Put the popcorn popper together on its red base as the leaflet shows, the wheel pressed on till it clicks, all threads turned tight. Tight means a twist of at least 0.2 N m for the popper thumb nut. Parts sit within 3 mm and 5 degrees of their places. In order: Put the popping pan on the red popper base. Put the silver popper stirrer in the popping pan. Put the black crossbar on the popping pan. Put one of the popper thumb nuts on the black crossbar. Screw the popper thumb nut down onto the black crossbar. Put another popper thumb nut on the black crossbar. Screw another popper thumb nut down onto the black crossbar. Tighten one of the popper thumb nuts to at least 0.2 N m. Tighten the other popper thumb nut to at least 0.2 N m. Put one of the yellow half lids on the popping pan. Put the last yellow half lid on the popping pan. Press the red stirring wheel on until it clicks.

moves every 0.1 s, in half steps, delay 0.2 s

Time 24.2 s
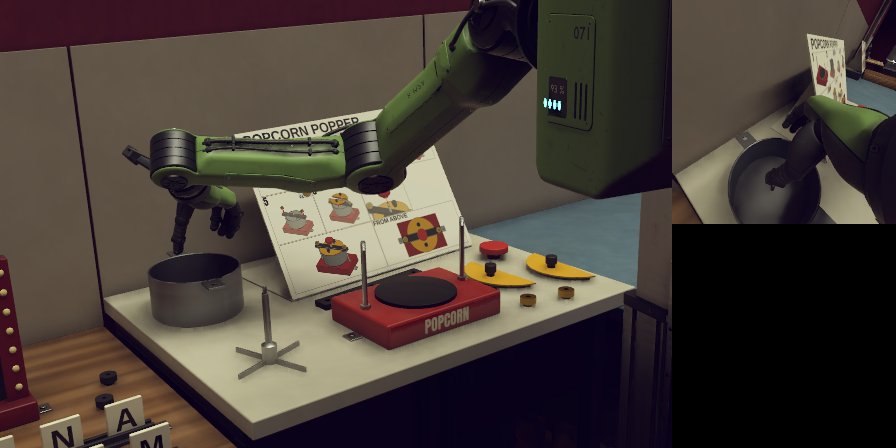C516 R437600588478593528558490581076t515501624i521593626m504592625r487593622e505563558

R484514487473502480500
R489518481473502480500
R493526477474502482500
R498540484483498489500
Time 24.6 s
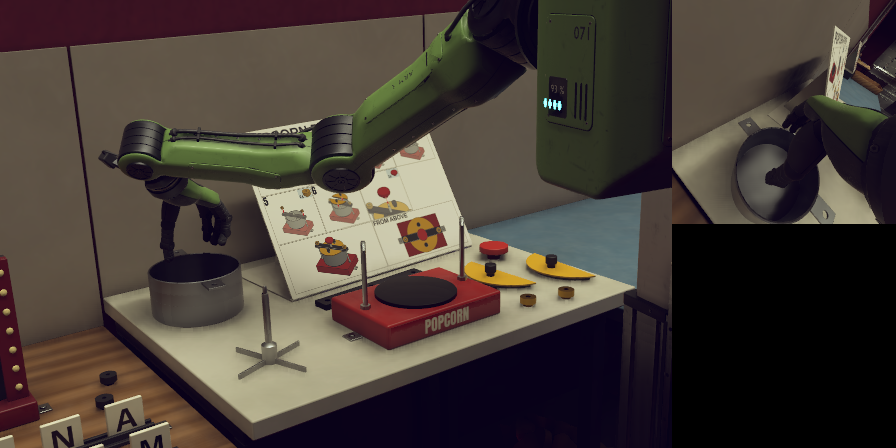C516 R434603586493599510559496581076t515501624i521593626m504592625r487593622e495559551

R501552491494492496500
R504552499500490500500
R503542501500490500500
R500534500500490500500
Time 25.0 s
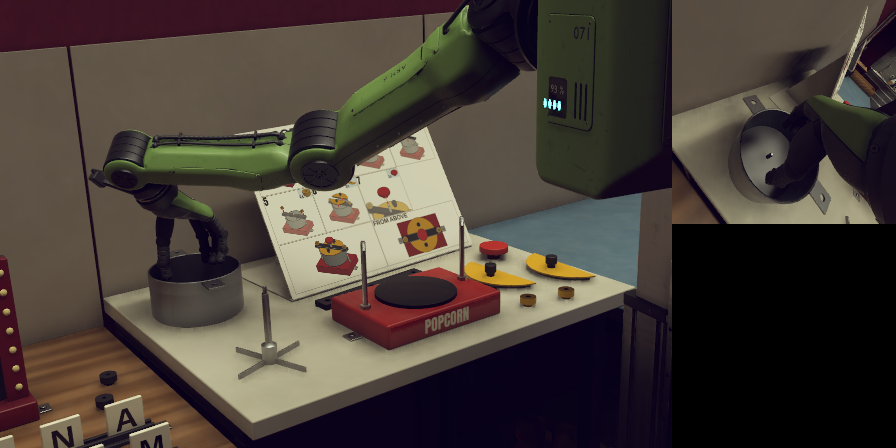C516 R434611582500600500557500582076t515501624i521593626m504592625r487593622e492559547

R499528498501492502500
R499516498501494502500
hold
R500498500500500500500
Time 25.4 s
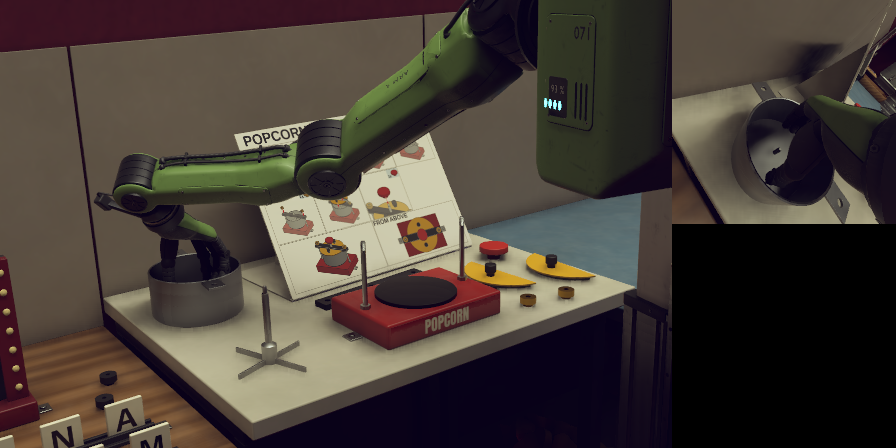C516 R434618582500600500552500586076t515501624i521593626m504592625r487593622e494562547

hold
Rt500496500i500503500m500504500r500504500
R500500500t500488500i500510500m500512500r500510500
Rt500481496i500519495m500520497r500520496
Rt500480493i500521490m500521492r500524490
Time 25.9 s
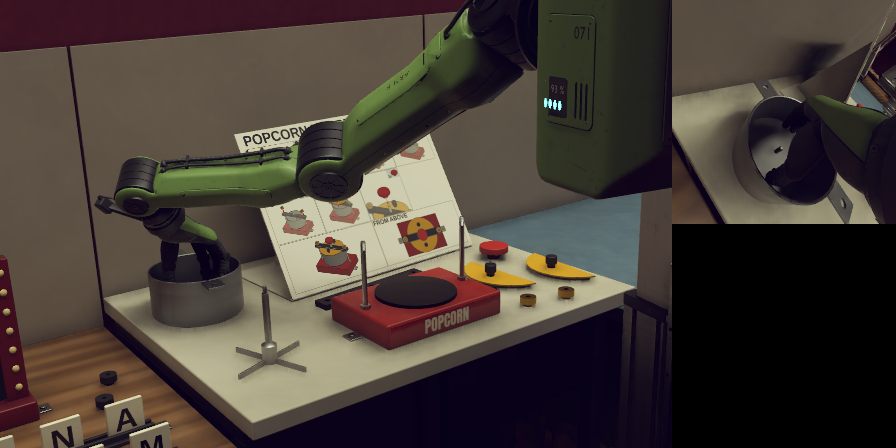C516 R434619582500600500551500586081t515499624i521595626m504595625r487595622e494562546

Rt504481490i500516490m500515492r500517491
Rt504479488m500512493r500513492
Rt500475486i500505496m500516492r499514492
Rt498471483i500505497m499518491r499514492
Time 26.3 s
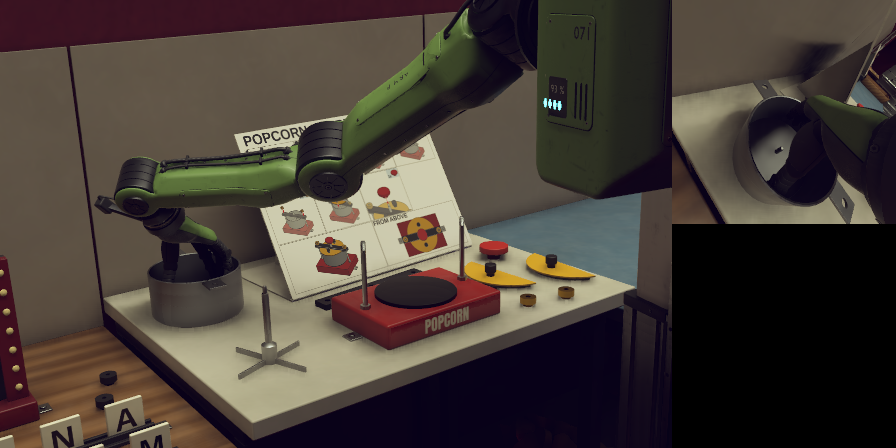C516 R434619582500600500551500586096t514491623i521617617m505610621r489612617e494562546

Rt500467480i500506497m499519491r498516492
Rt503463476m499520490r497515492
Rt506474487i501503498m499512495r498509496
Rt507483493i501500500m499508497r498506497
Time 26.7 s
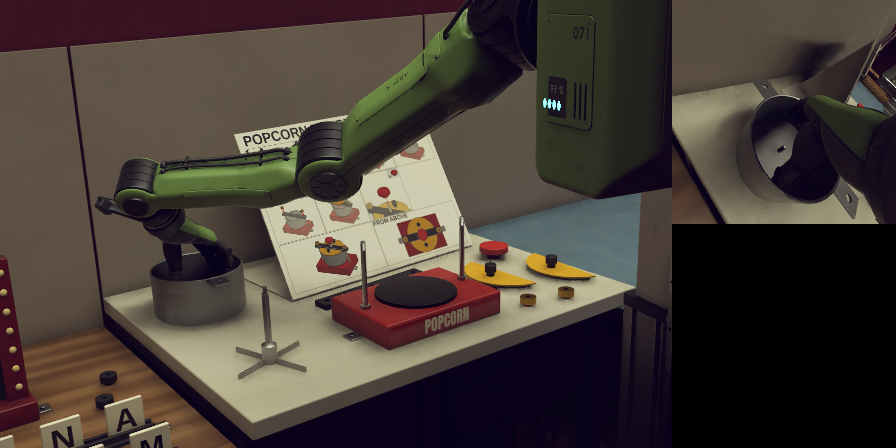C516 R434619582500600500551500586096t508494623i520618616m505613618r489617614e494562546

Rt506489496i500497501m500505498r498505497
Rt504498499i500492504m500502500
Rt503493498i500495502m500504499
Rt503487496i500499500m500505498
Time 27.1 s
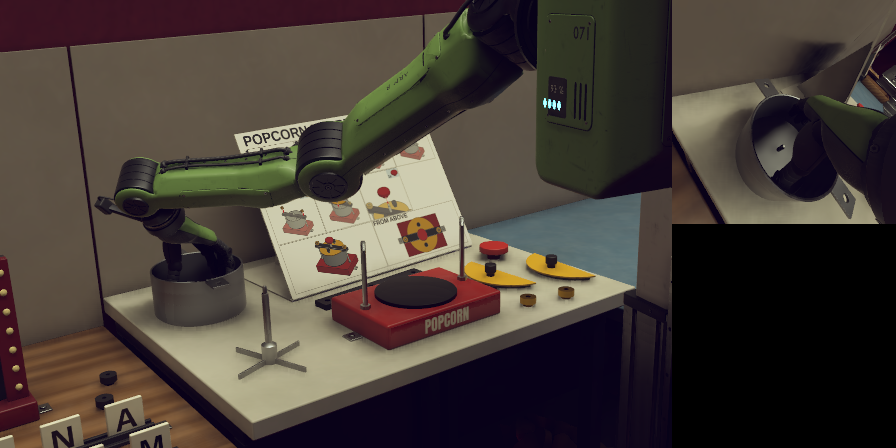C516 R434619582500600500551500586096t512495623i521618616m504614618r489618614e494562546

Rt503483495i500504499m500506498
Rt503480494i500505498m500507498
Rt503479493i500504498
Rt503479492m500509497
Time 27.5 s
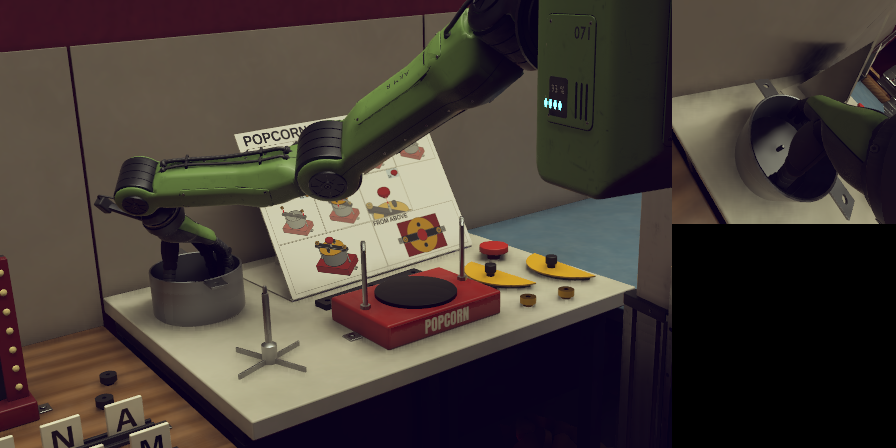C516 R434619582499600500551501586096t512497623i521616617m504612619r489615615e494562546

Ri500502499
R502490499500502500500t503481493
R500478500500506500500t503481493
R500464500500510500500i500503499
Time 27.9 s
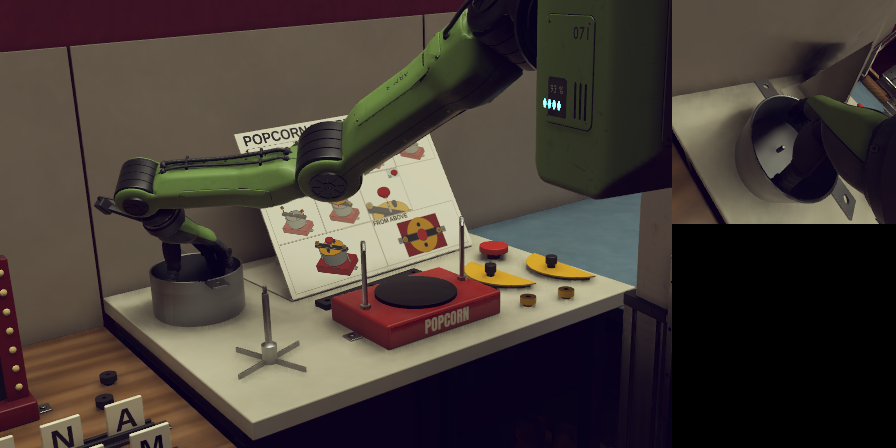C516 R434619582500600500551500586096t512493622i521618616m504612619r489615615e494562546

R500456500502512499500
R497446503503504501500
R491434510506492504500t502480492
R490432514510480505500
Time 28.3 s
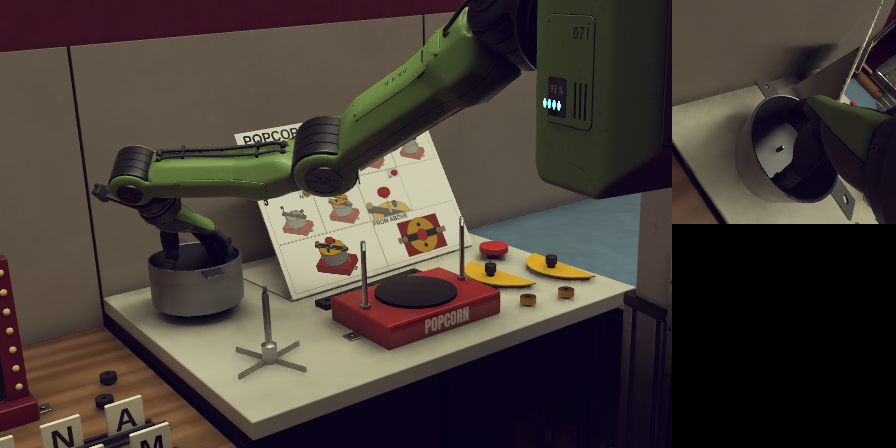C516 R434612582500600501557500583096t513493622i521618616m504612619r489615615e493559548

R493438511513470506500
R497446503514466503500
R499450498513466501500i500503498
R502454493513466500500m500510496
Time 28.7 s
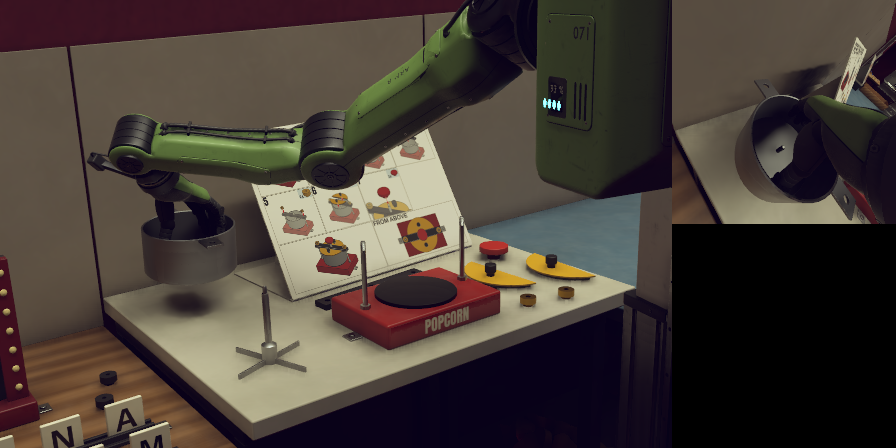C516 R431599585495600508542495590096t512493622i521618616m504612619r489615615e498560554

R504458488512466498500
R506462483513466495500
R509466478513468495500
R510470475513468495500
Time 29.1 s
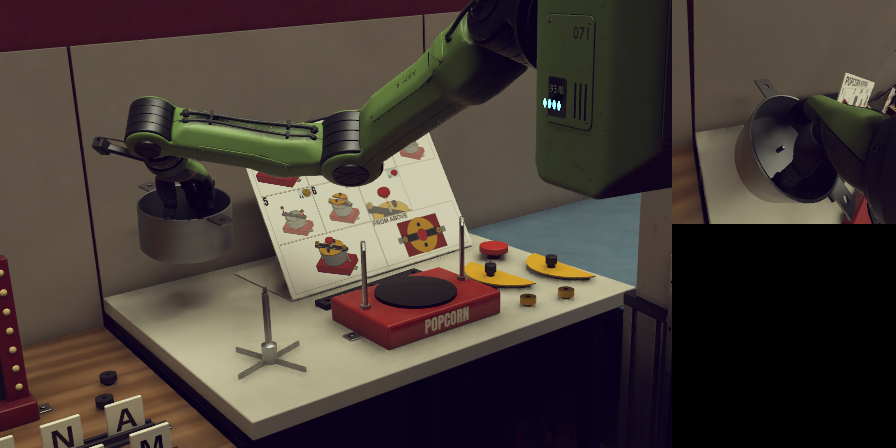C516 R431591584493599515522487597096t512493622i521618616m504612619r489615615e502560559

R513472472512468493500
R515474467512466493500
R516476464512466493500
R520480463512466491500
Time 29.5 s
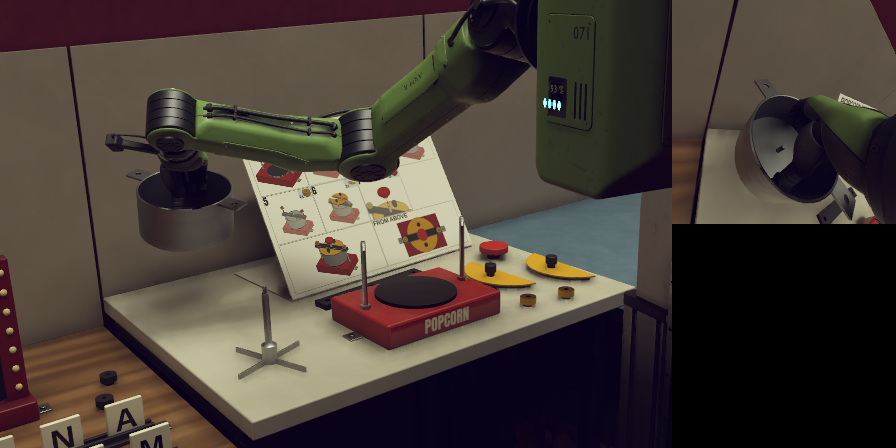C516 R433585580492597523498477597096t512493622i521618616m504612619r489615615e508560564

R522484462511468489500
R525488459511468489500
R527492458511470489500
R526498462507474489500
